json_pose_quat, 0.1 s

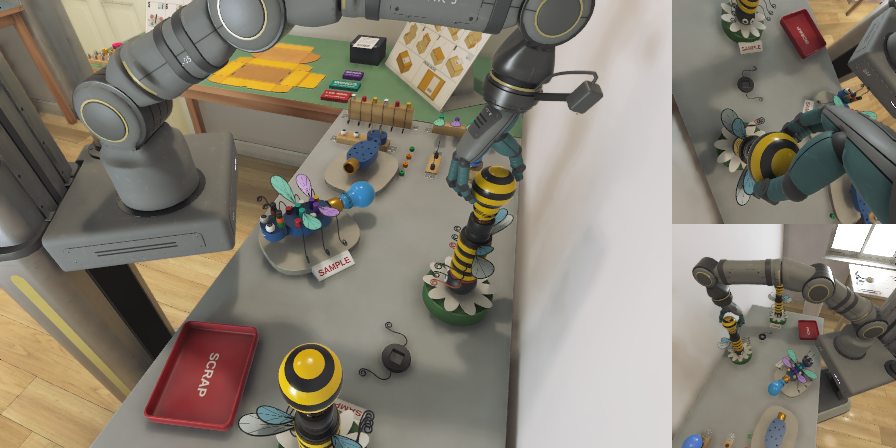R 558 -195 268, 47 -5 -88, -88 9 -47, 50, tips 13 7 105, 20 70 105, 5 70 105. Base. Camera 284 -567 594, 11 71 -70, 99 -16 -2
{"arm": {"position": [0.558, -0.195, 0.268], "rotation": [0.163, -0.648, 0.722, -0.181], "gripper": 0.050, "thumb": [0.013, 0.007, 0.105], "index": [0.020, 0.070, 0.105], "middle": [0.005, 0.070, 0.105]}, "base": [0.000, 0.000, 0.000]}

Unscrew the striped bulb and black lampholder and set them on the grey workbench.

{"arm": {"position": [0.558, -0.195, 0.264], "rotation": [0.172, -0.682, 0.689, -0.173], "gripper": 0.035, "thumb": [0.015, 0.033, 0.100], "index": [0.019, 0.056, 0.104], "middle": [0.005, 0.058, 0.103]}}
